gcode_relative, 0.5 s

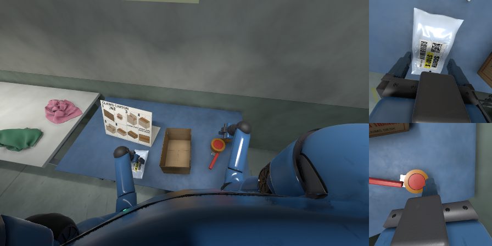R 454 -348 188, 41 16 -90, 88 -34 34, 0. L 423 265 61, 8 -2 -100, -28 -96 0, 94. Base. Head -12 56. Camera 99 -15 930, 55 -12 -83, -21 -98 0

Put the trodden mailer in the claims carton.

T2 G91 G1 X3.6 Y1.1 Z-47.0
